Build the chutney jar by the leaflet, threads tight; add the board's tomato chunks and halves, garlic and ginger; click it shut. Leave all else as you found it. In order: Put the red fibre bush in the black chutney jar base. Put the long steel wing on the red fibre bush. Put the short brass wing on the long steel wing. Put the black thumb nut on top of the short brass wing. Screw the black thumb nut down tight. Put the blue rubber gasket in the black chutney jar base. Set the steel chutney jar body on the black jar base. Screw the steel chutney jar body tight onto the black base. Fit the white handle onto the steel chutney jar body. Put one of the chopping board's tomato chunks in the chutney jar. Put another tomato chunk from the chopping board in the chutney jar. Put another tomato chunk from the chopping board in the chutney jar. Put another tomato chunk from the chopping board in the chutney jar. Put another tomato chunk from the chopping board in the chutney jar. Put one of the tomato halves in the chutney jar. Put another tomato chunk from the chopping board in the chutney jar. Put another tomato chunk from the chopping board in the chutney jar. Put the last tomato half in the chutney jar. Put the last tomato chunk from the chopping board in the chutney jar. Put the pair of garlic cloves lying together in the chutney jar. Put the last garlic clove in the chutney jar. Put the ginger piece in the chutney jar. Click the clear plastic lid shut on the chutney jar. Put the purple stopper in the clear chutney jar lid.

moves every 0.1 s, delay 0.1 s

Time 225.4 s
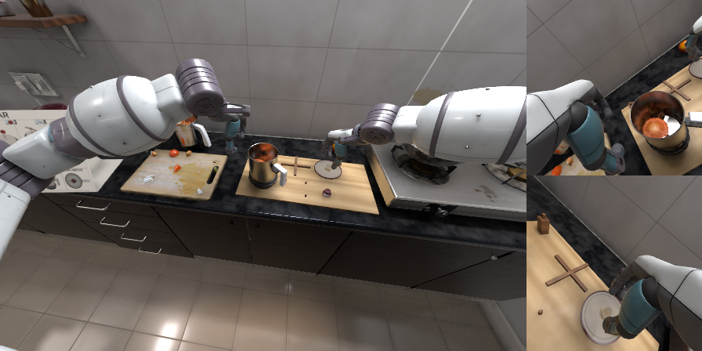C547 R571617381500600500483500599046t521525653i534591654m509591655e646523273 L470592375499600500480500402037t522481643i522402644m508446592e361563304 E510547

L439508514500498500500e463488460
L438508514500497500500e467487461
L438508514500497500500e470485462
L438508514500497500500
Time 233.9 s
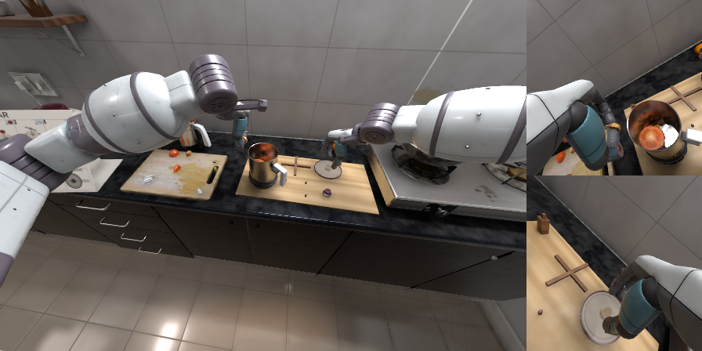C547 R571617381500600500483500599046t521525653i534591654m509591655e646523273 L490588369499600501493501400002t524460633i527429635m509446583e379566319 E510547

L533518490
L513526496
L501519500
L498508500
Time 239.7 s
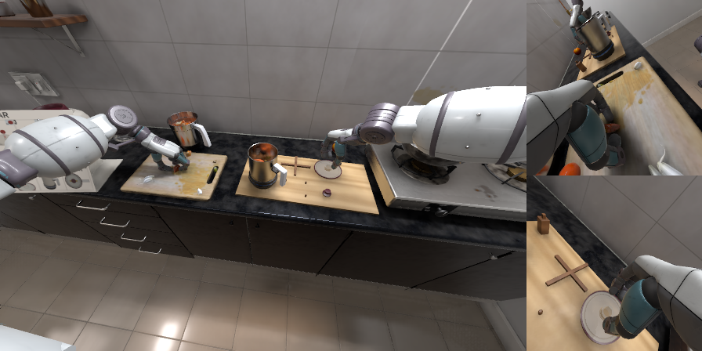C547 R571617381500600500483500599046t521525653i534591654m509591655e646523273 L409632382500600501400500497014t524467633i526419635m509446593e345567282 E510547

Lt500497500i501505500
Lt500497500i500505500
L500501500t500497500i500504501
Lt500497500i500504501
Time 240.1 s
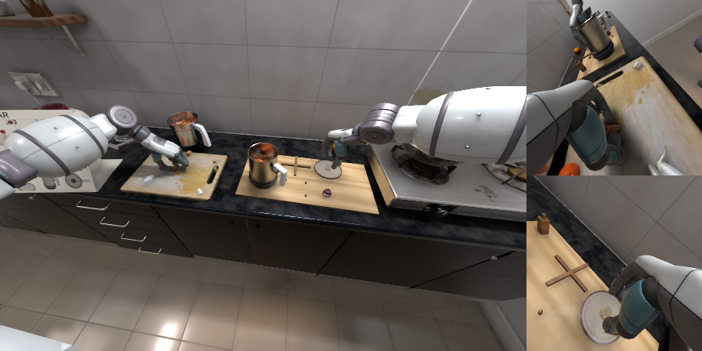C547 R571617381500600500483500599046t521525653i534591654m509591655e646523273 L409632382499600500400499497009t524464633i527425635m509446593e345567282 E510547

Lt500496500i501504501
Lt500496500i501505500
Lt500500499i500501499
Lt500499498i500502498m500500496
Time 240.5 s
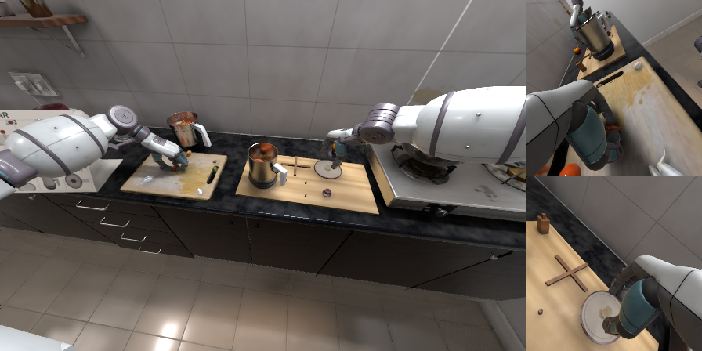C547 R571617381500600500483500599046t521525653i534591654m509591655e646523273 L409632382499600500400499497006t524462634i527427636m509446593e345567282 E510547

hold
Lt500497499i500503499
Lm500500496
L500499500m500500496
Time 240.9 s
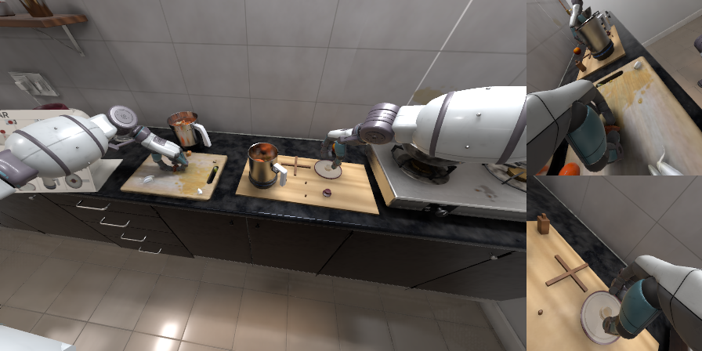C547 R571617381500600500483500599046t521525653i534591654m509591655e646523273 L409632382499600501400499497005t524462632i527427635m509446587e345567282 E510547

L500495500t501497500i501503499m500500496
L501487500t501498500m500500497
L505473500i500502500m500500499
L513461498t500499500
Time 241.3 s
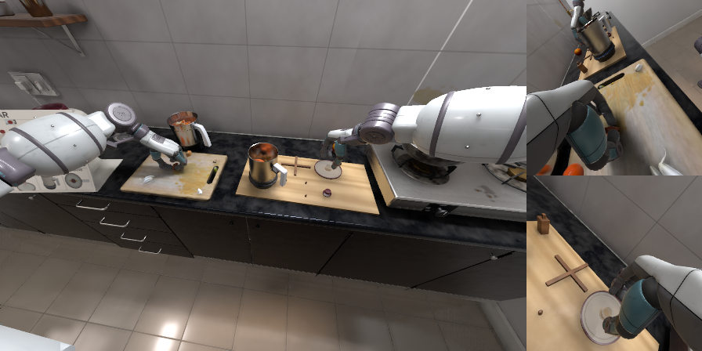C547 R571617381500600500483500599046t521525653i534591654m509591655e646523273 L410624382499600501400499497002t525460633i527430634m509446584e345566282 E510547

L530460496500498500500i500501500m500500501
L547465493500495499500t499498500i500502500e503494508
L557470492500495499500t500498500e505496510
L559471491500495500500e508498514
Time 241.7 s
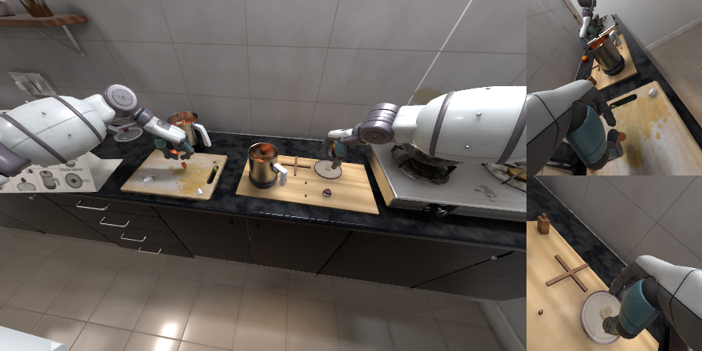C547 R571617381500600500483500599046t521525653i534591654m509591655e646523273 L426611379499600501400499492000t524458633i527431635m509446585e346563285 E510547

L561472491500495499500t500498500i500502500e512502518
L561472491500494499500t500497501i500502501m500500508e514503520
L560472491500494499500t500495501i500503501e517502523
L560472490500495499500t500495500e520502526
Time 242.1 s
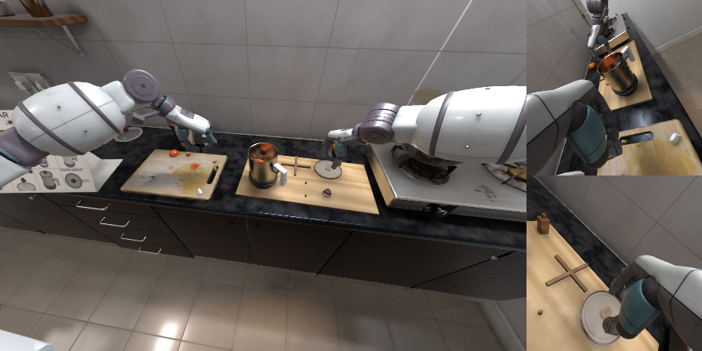C547 R571617381500600500483500599046t521525653i534591654m509591655e646523273 L452599375499600501401499483000t524455633i528433636m509446591e352564293 E510547

L557474491500495499500t500495500e522502527
L535485495t500495500
L512495498t500500499i500501499
Lt500499498i500503498m500500498
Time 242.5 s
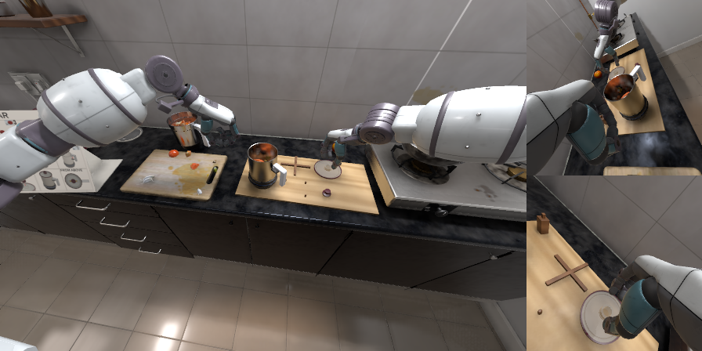C547 R571617381500600500483500599046t521525653i534591654m509591655e645523273 L467592372499600500402499479000t524451634i528434636m509446593e358564301 E510547

L497501500t500499498m500500496
Lt500498499
Li500502499m500500496
L500501501500499500500
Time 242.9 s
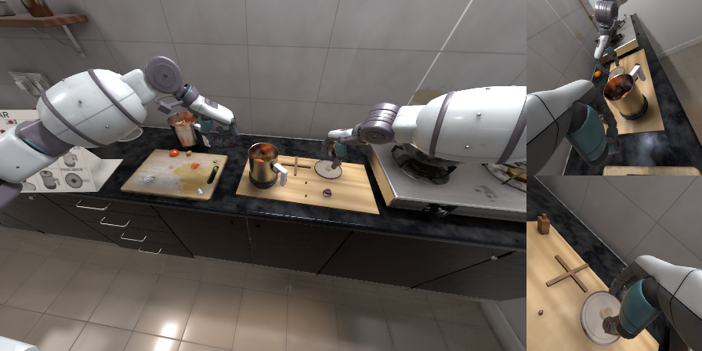C547 R571617381500600500483500599046t521525653i534591654m509591655e646523273 L467592372500600501402500479000t524452633i528435635m509446588e358564301 E510547

L486507504500491500500t500503501i499496501m500500499
L469515509500481500500t500514502i498484502m500500502
L458520511500476500500t500522503i497475501m500501504
L456521512500474499500t500521502i497476501m500501504
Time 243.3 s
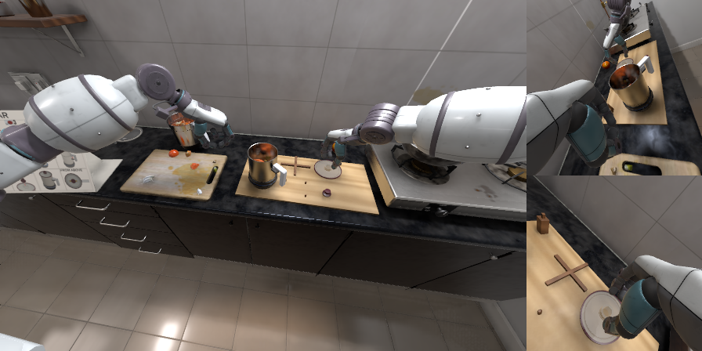C547 R571617381500600500483500599046t521525653i534591654m509591655e646523273 L457598375499600500409499458009t524463635i526421637m509446589e351563293 E510547

L457521512500474499500t500514501i498485500m500500504
L459521512501474500500t500506500
L459521512501474500500e483489475
L459521512500474500500e486489479
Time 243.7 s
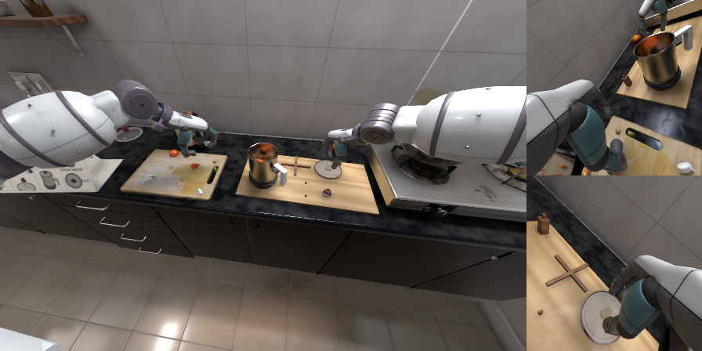C547 R571617381500600500483500599046t521525653i534591654m509591655e646523273 L439607381500600500432500427030t524477635i524407637m509446593e343560281 E510547

L464521510500478500500
L473521508501483501500
L485516505501490501500
L494508502
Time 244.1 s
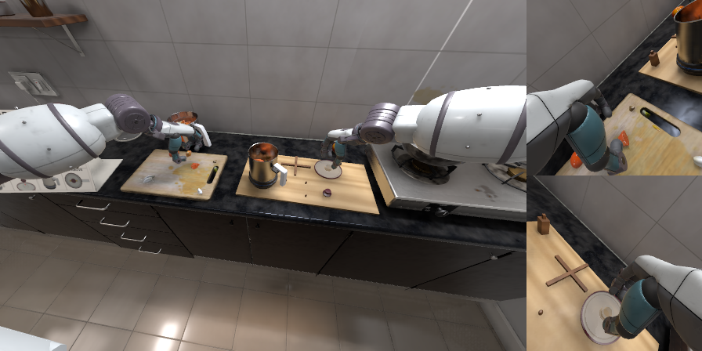C547 R571617381500600500483500599046t521525653i534591654m509591655e646522273 L427615384500600500453500412030t524477635i524406637m509446593e340558276 E510547

hold
L501501500
hold
hold
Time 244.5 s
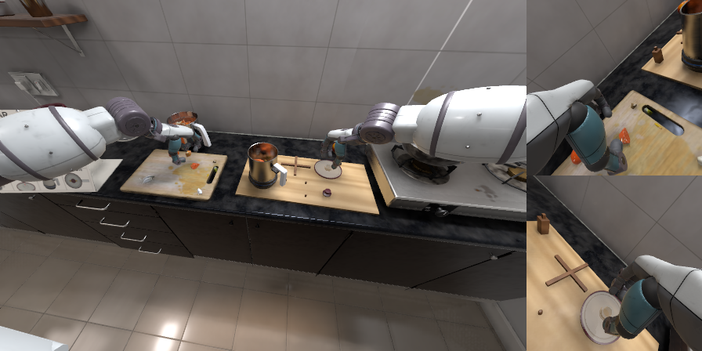C547 R571617381500600500483500599046t521525653i534591654m509591655e646522273 L427615384500600500453500412030t524477635i524406637m509446593e340558276 E510547

L498508500
L496517500
L496522500
L499522501
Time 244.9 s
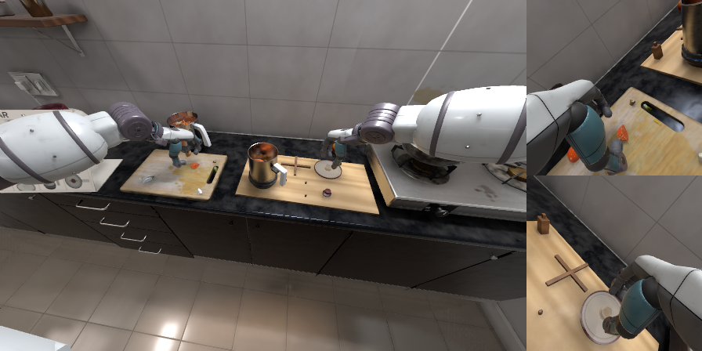C547 R571617381500600500483500599046t521525653i534591654m509591655e646523273 L426622385500600500453500412030t524477635i524406637m509446593e340559275 E510547

L500523500
L500523500
L500518500
L501514500
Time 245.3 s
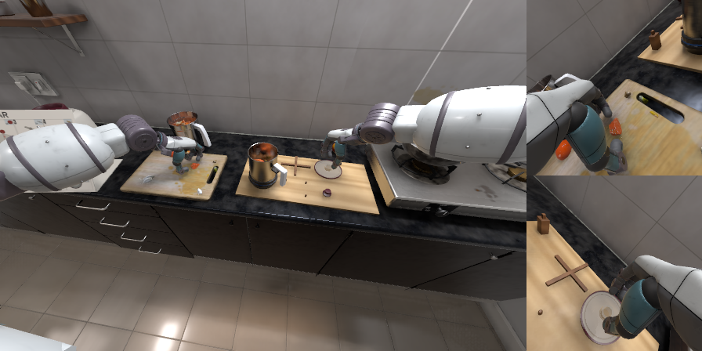C547 R571617381500600500483500599046t521525653i534591654m509591655e646522273 L426630385500600500453500412030t524477635i524406637m509446593e340562275 E510547

L501507500
hold
L500502499
Lt500501499
Lt500499498i500502499
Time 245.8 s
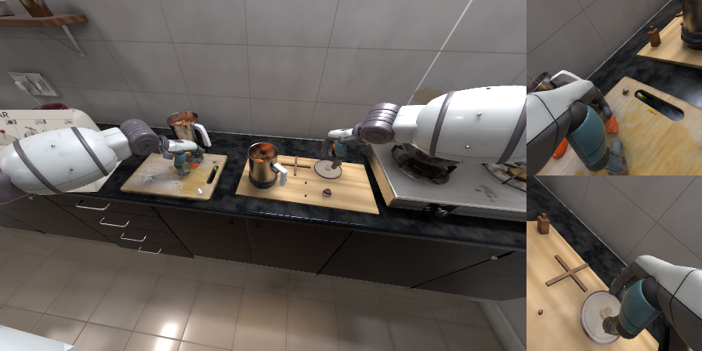C547 R571617381500600500483500599046t521525653i534591654m509591655e646523273 L426631385500600500453500412030t524477635i524407636m509446593e340563276 E510547

Lt500495498i501505499
hold
hold
Li500505500
Lt500497500i500505500
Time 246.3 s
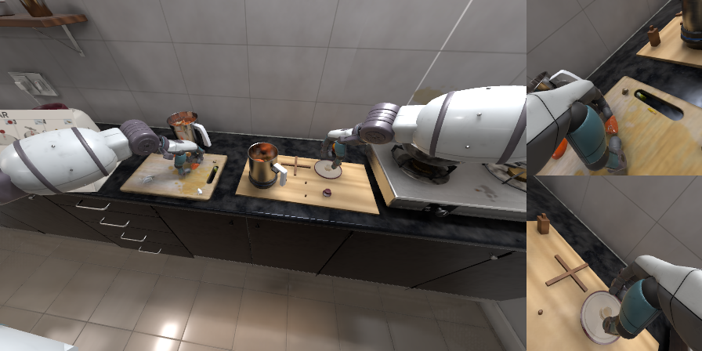C547 R571617381500600500483500599046t521525653i534591654m509591655e646522273 L426632385500600500453500412023t524472633i525411635m509446593e341563276 E510547

Lt500497500i500505500
Lt500497500i500505500
Lt500497500i500505500
Lt500497500i500505500
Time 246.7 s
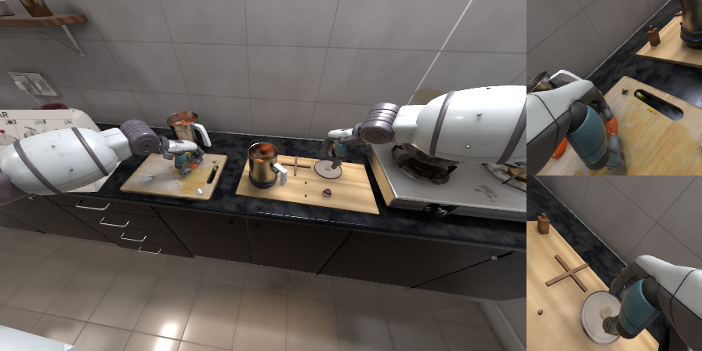C547 R571617381500600500483500599046t521525653i534591654m509591655e646522273 L426632385500600500453500412017t524469633i526418635m509446593e341563276 E510547

Lt500501500i500501500
Lt500500499i500502499m500500498
Lt500499499m500501496
Lt500497499i500503499
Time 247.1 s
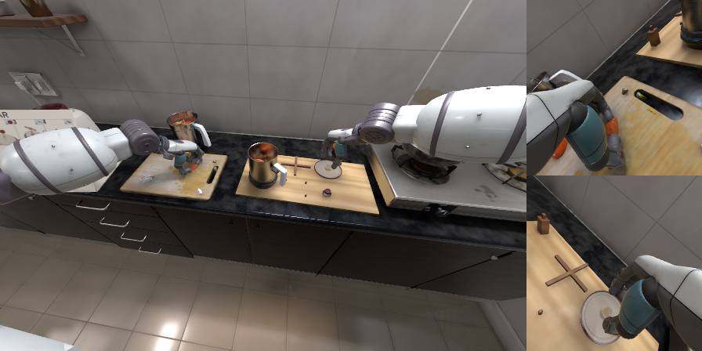C547 R571617381500600500483500599046t521525653i534591654m509591655e646522273 L426632385500600500453500412015t524469633i526420635m509446591e341563276 E510547

Lm500500496
L500499500m500500496
L500498500m500500496
L500495500t500498499i500503499m500500497
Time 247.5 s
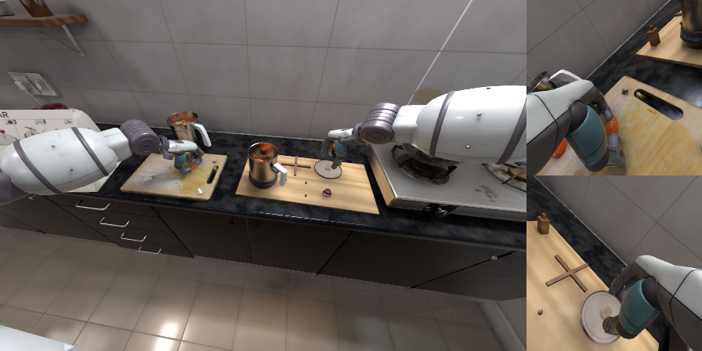C547 R571617381500600500483500599046t521525653i534591654m509591655e646522273 L426631385500600500453500412013t524467633i526420635m509446586e341563276 E510547

L501488500m500499497
L504473500
L511461498
L526458494e504492511
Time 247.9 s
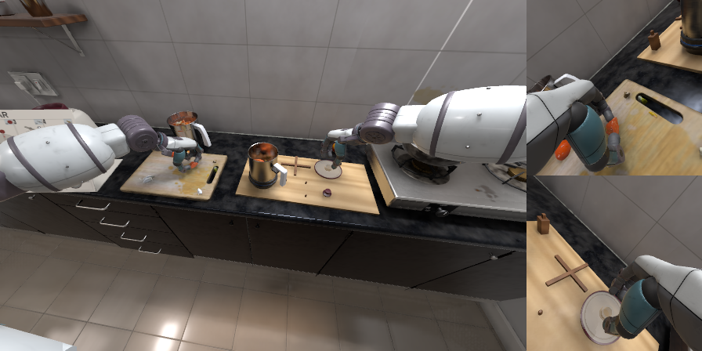C547 R571617381500600500483500599046t521525653i534591654m509591655e646522273 L427624384500600500453500412013t524466633i526420635m509445583e340561276 E510547

L541462490e509499518
L550463489
L554465489
L555466488
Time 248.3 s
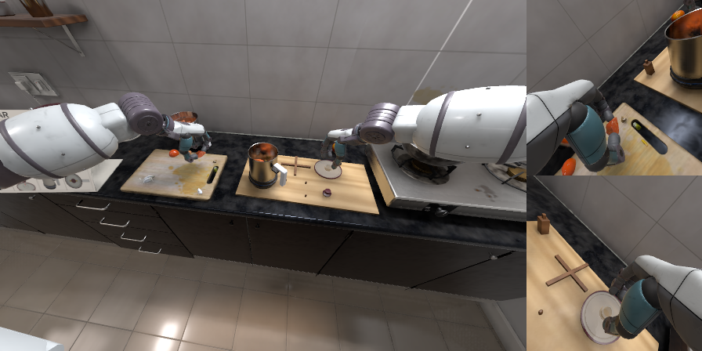C547 R571617381500600500483500599046t521525653i534591654m509591655e646522273 L445607380500600500453500412013t524466633i526420635m509445583e346562285 E510547

L555466488
L554466488e528504537
L555469487
L558477487
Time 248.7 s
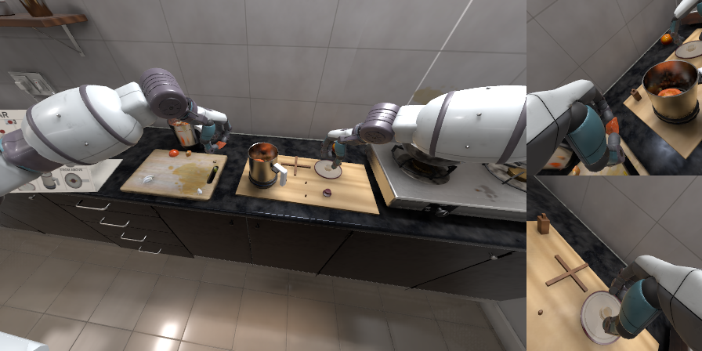C547 R571617381500600500483500599046t521525653i534591654m509591655e646522273 L470592374500600500453500412013t524466633i526420635m509445583e358565301 E510547

L560486486
L560495486e544509537
L555503487e539510530
L535515491e525511516
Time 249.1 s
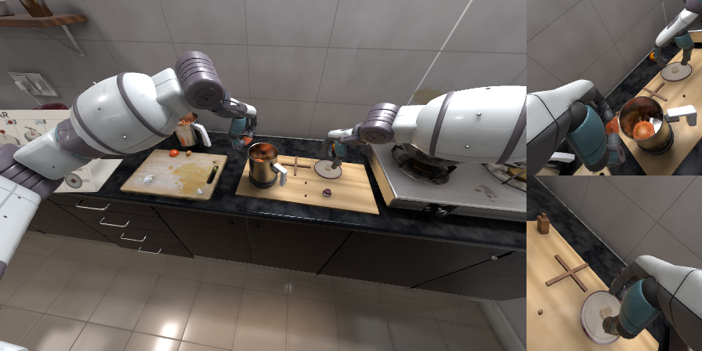C547 R571617381500600500483500599046t521525653i534591654m509591655e646522273 L492589368500600500453500412013t524466633i526420635m509445583e377569316 E510547

L514523496
L501517499
L498507500
L499501500
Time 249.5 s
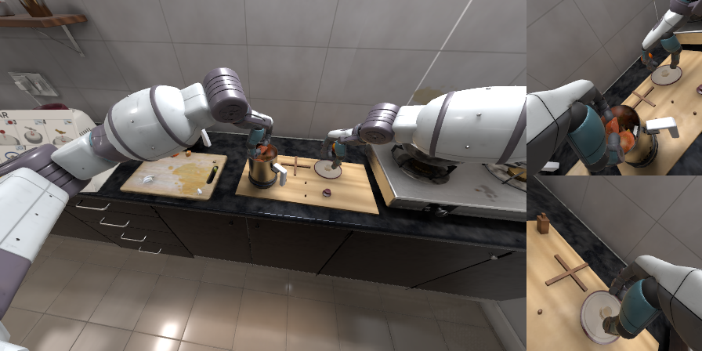C547 R571617381500600500483500599046t521525653i534591654m509591655e646522273 L499595367500600500453500412013t524466633i526420635m509445583e379572317 E510547

hold
hold
hold
Lt500499500i500502500
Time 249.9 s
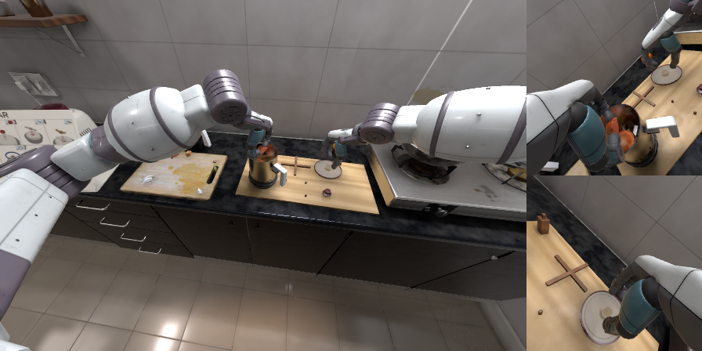C547 R571617381500600500483500599046t521525653i534591654m509591655e646523273 L499595367500600500453500412013t524466633i526420635m509445583e379572317 E510547

L499501500t499500500i500501500
Lt500501500i500499500
L498500501
L488493505500496500500t501502500i500498500
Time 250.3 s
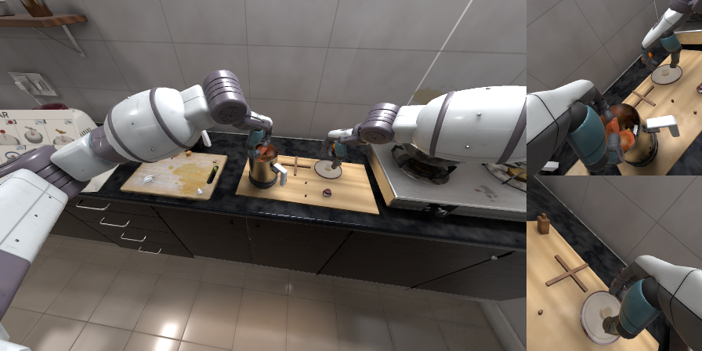C547 R571617381500600500483500599046t521525653i534591654m509591655e646523273 L498595367500600500453500412014t524467633i526420635m509445583e379572316 E510547

L473486511500491500500t500502500i500498500
L454489517500481500500t500505500i499493500m500500503
L441497521500473499500t500508500i499491500m500500506e473490481
L435505522500473500500t499509504i498490502m500500507e469490476
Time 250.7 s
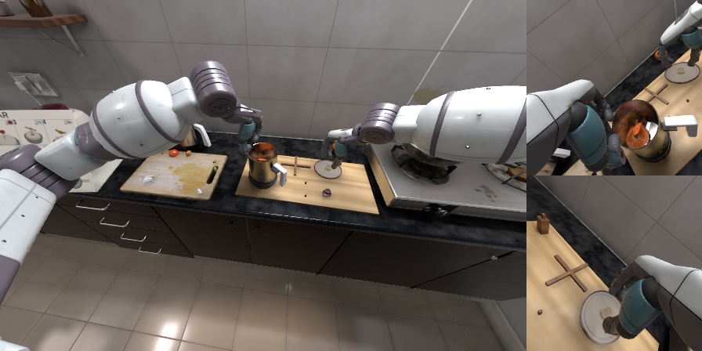C547 R571617381500600500483500599046t521525653i534591654m509591655e646523273 L481592374500600500477500403022t524472633i525414635m509446586e370569311 E510547

L433507521500479500500t500505502i499493501m500500506e470491473
L434509520500482501500i499496501e469492471
L434511519500482501500m500500502e472491472
L434510518500482501500
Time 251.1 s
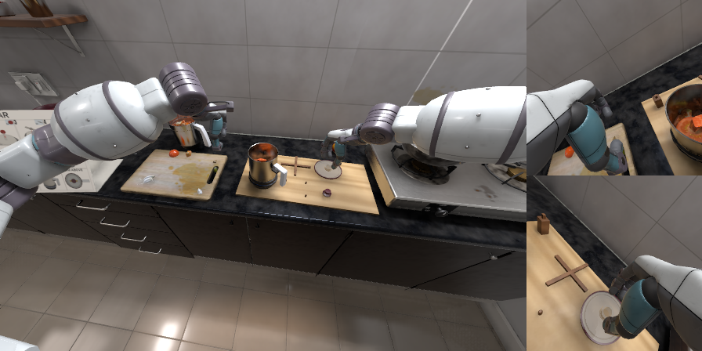C547 R571617381500600500483500599046t521525653i534591654m509591655e646523273 L453596382501600500506500400031t524477635i524407637m509446592e357565299 E510547

L433510519500483501500m500500501
L434511519500483500500
L434510519500482500500e482490479
L434511518500483501500e485489482
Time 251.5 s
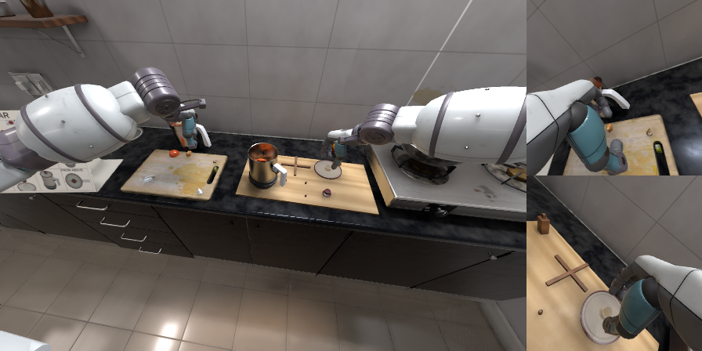C547 R571617381500600500483500599046t521525653i534591654m509591655e646523273 L429599390501600499528499404031t524477635i524407637m509446593e348562289 E510547

L436510519501483501500
L444514520501485501500
L454520522500488501500
L471528524500493501500
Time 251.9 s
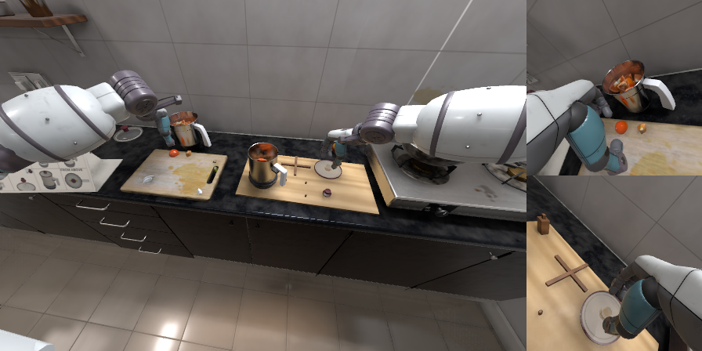C547 R571617381500600500483500599046t521525653i534591654m509591655e646523273 L401605400501600499551499414031t524477635i524406637m509446593e345561285 E510547

L486531525
L496523518
L500511508
L501503502
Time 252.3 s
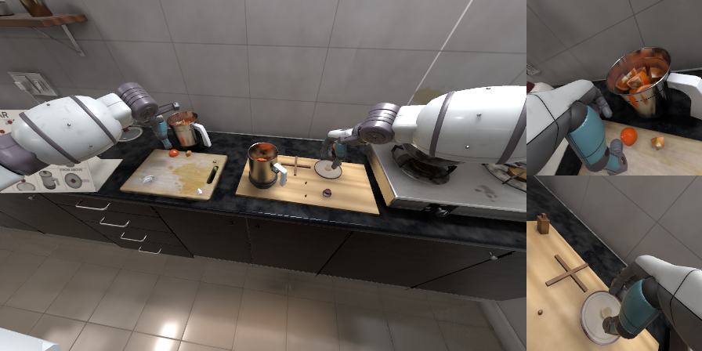C547 R571617381500600500483500599046t521525653i534591654m509591655e646522272 L397614406500600499553499415031t524477635i524406637m509446593e348565287 E510547

hold
L501500500
hold
hold
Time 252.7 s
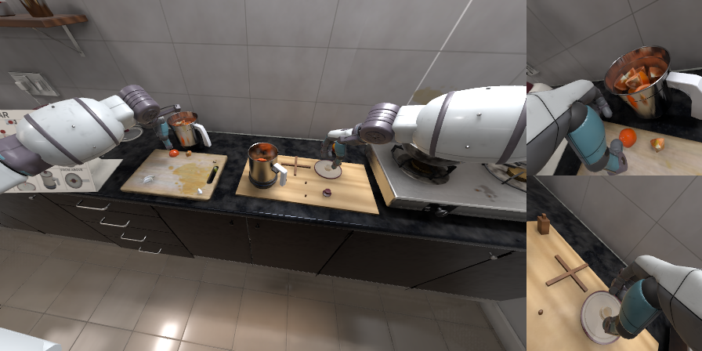C547 R571617381500600500483500599046t521525653i534591654m509591655e646523273 L397615407500600500553500415031t524477635i524406637m509446593e348565288 E510547

hold
hold
L501499500
hold
hold
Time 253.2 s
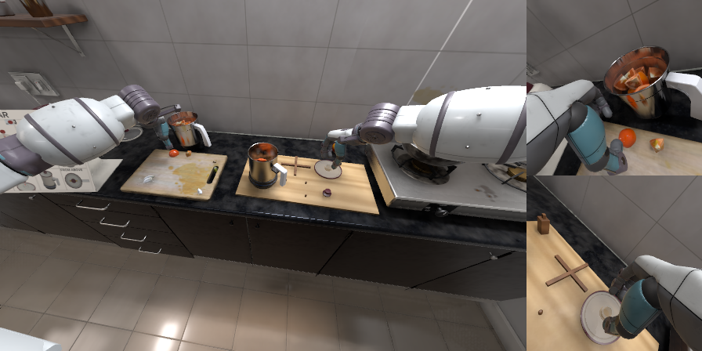C547 R571617381500600500483500599046t521525653i534591654m509591655e646522273 L397615407500600500553500415031t524477635i524406637m509446593e348565288 E510547

hold
L500509500
L500518499e499501498
L500524499
L499523500
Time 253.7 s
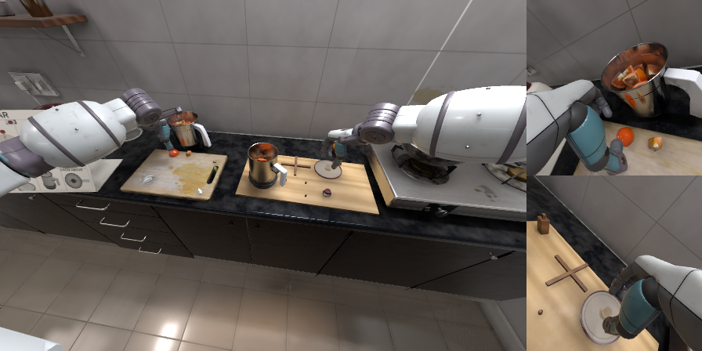C547 R571617381500600500483500599046t521525653i534591654m509591655e646523273 L397621407500600500553500415031t524477635i524406637m509446593e348566287 E510547

L500524500
L500523500
L501519500
L500514499
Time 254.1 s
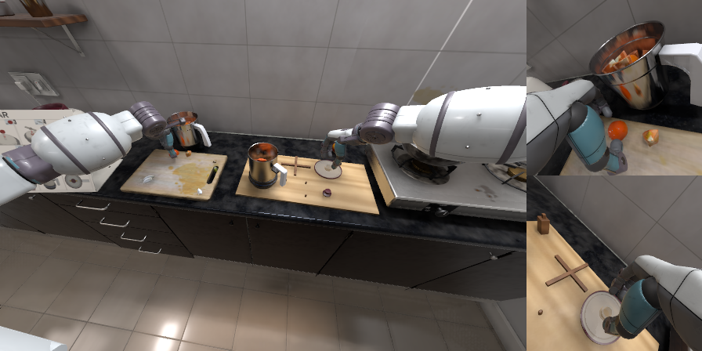C547 R571617381500600500483500599046t521525653i534591654m509591655e646522273 L397629407500600500553500415031t524477635i524406637m509446593e349569287 E510547

L500507499
hold
L500502500
hold
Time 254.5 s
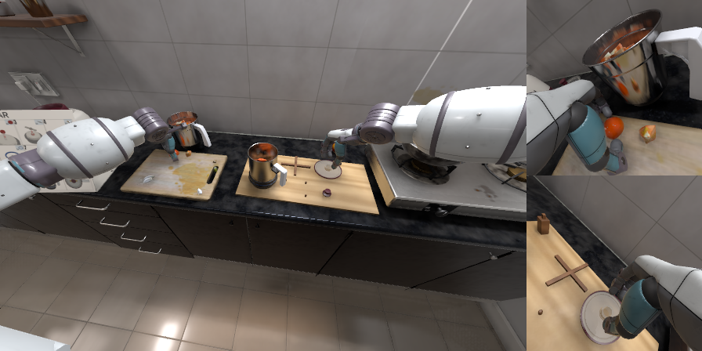C547 R571617381500600500483500599046t521525653i534591654m509591655e646523273 L397631407500600500553500415031t524477635i524407636m509446593e349570287 E510547

Lt500498498i500502499
Lt500495498i501505499
hold
Li501505500
Lt500497500i501505500
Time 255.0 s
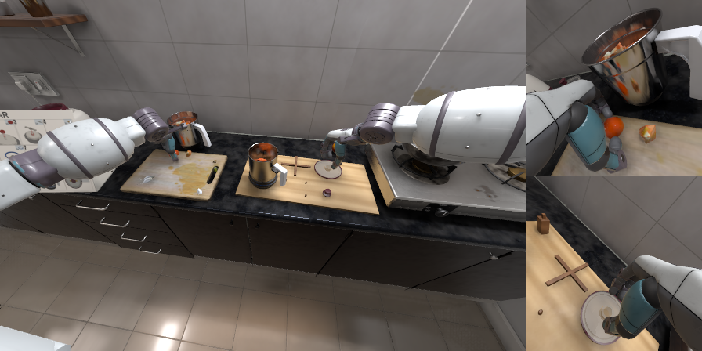C547 R571617381500600500483500599046t521525653i534591654m509591655e646523273 L397632407500600500553500415024t524473633i525411635m509446593e349570287 E510547

Lt500496500i500505500
Li500505500
Lt500502500i499500500
Lt500500499i500502499m500500498
Lm500501496
Lt500497499i500503499
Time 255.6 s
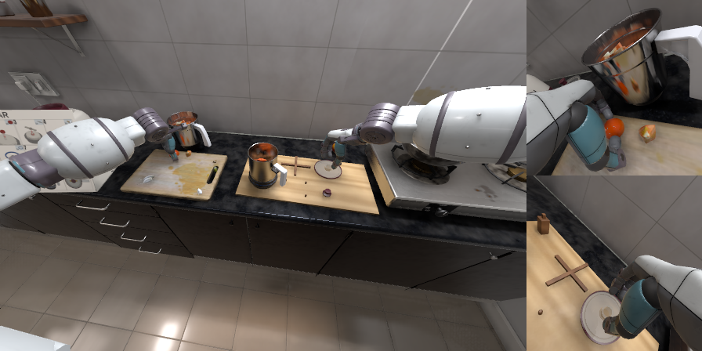C547 R571617381500600500483500599046t521525653i534591654m509591655e646523273 L397632407500600500553500415021t524472633i525415635m509446592e349570287 E510547

Lm500500496
Lm500500496
Lt500499500m500500496
L500499500i500502500m500499497
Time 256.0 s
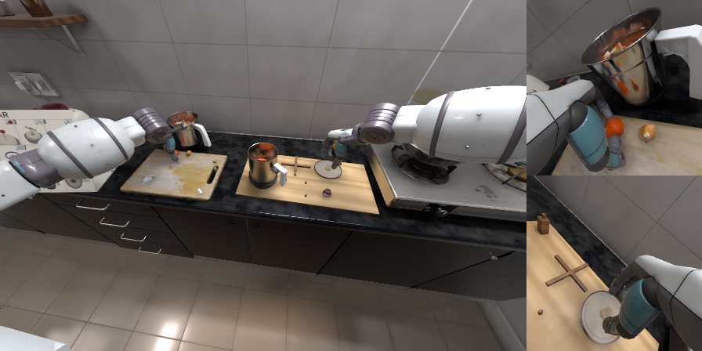C547 R571617381500600500483500599046t521525653i534591654m509591655e646523273 L397632407500600500553500415019t524470633i525415635m509446586e349570287 E510547

L500494500m500499499
L500487498t500499500i500503500
L502475490
L507466480500501500500
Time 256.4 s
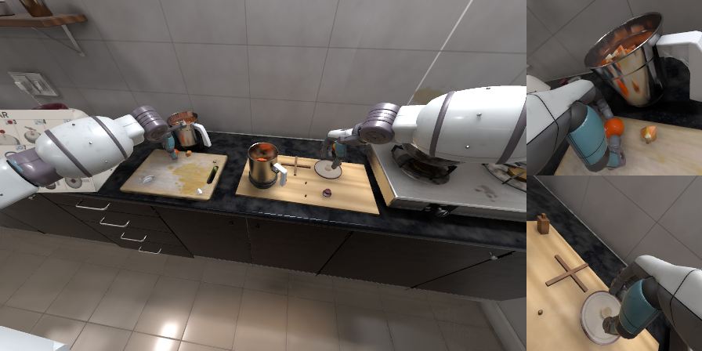C547 R571617381500600500483500599046t521525653i534591654m509591655e646522273 L397628406500600500553500415019t524470634i525416635m509445585e348568286 E510547

L521464477500503500500e492485494
L537469478500506500500e499490502
L551474480499508500500e506498510
L558477482499509500500t500498499e511504516
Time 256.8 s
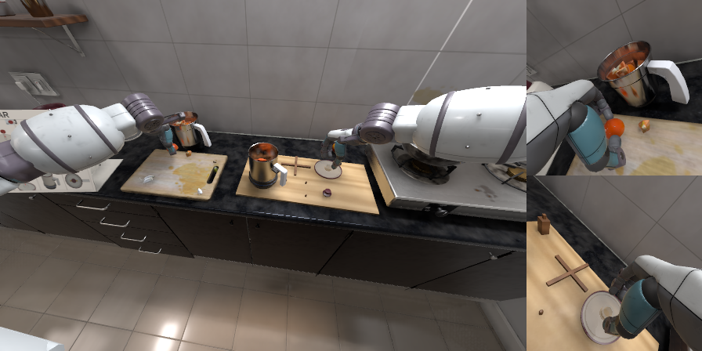C547 R571617382500600500483500599046t521525653i534591654m509591655e646523273 L411613396500600501547501412019t524470634i525416636m509445585e347564286 E510547

L561478483499509500500t500497499i500504499e515506521
L562477482499509499500m500500499e518506524
L562476482499509499500i501504498e521506526
L561477481499509500500e524506528
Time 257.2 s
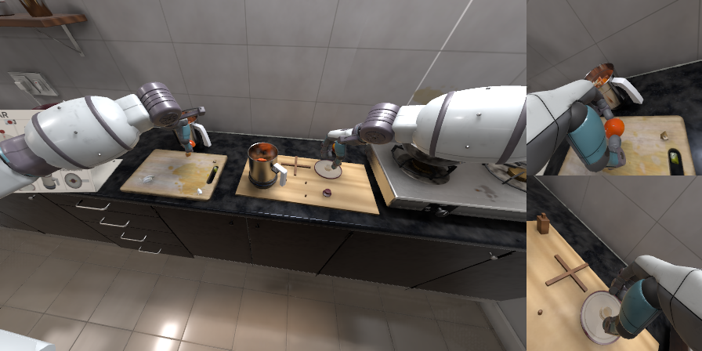C547 R571617381500600500483500599046t521525653i534591654m509591655e646522273 L437603388500600500535500406019t524470634i525416636m509445584e354566295 E510547

L560477482499509500500e526506529
L560478482499509500500e529505531
L560477483499509500500e532505532
L561478482500509500500t500498499i500503499e536503533
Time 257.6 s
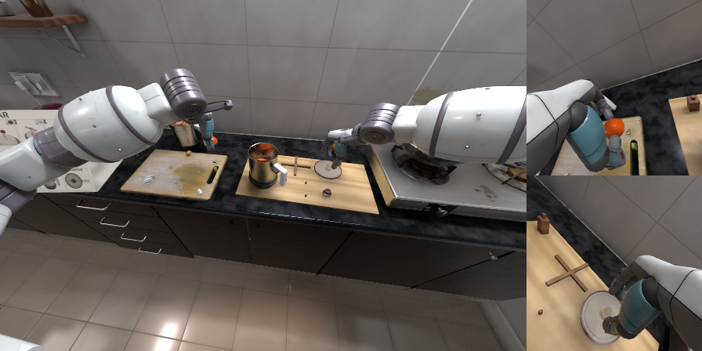C547 R571617381500600500483500599046t521525653i534591654m509591655e646522273 L459595381500600500524500403019t524470634i526416635m509445584e366568308 E510547

L561482480500508500500e540504533
L561487479499505500500m500500501e544505533
L562493478e547501533
L559500478500501499500e541483530
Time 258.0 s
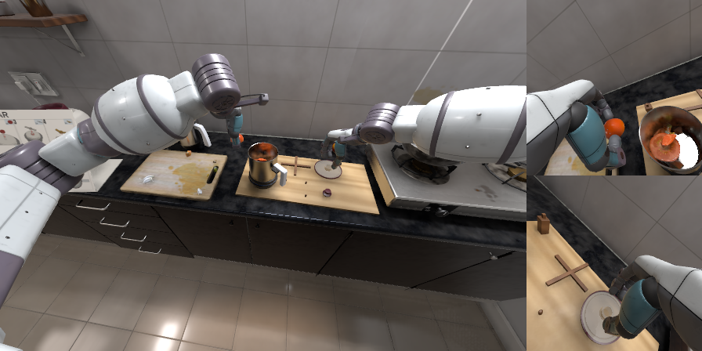C547 R571617381500600500483500599046t521525653i534591654m509591655e646522273 L484588372500600500514500401019t524470634i525416635m509445584e385569322 E510547

L540512484500501500500e523479519
L518520492e508492507
L504517497e501503500
L500507500
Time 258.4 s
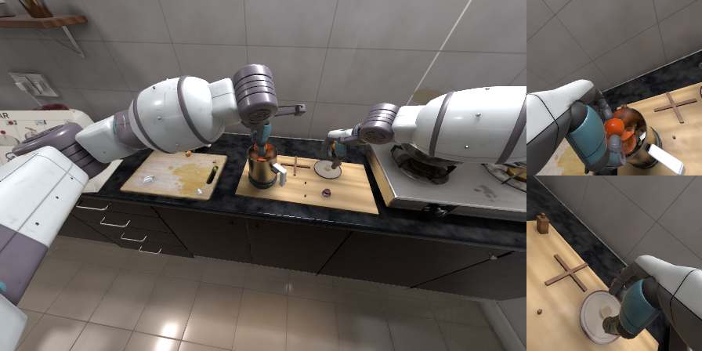C547 R571617381500600500483500599046t521525653i534591654m509591655e645523273 L499594366499600500514500401019t524470634i525416635m509445585e391565327 E510547

hold
hold
L508501499
L515501497
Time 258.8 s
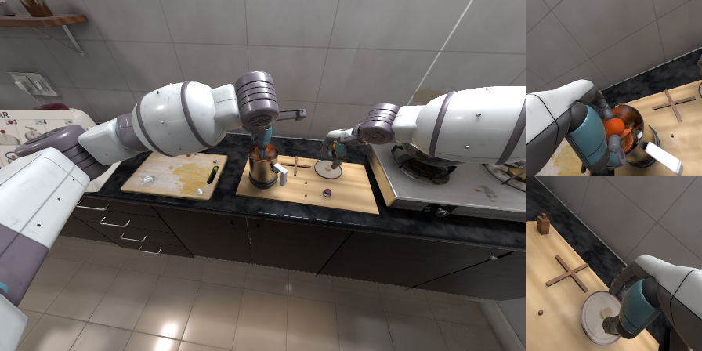C547 R571617381500600500483500599046t521525653i534591654m509591655e646523273 L500594366500600500514500401019t524470634i525416635m509445585e392566327 E510547

L513501498
hold
hold
hold
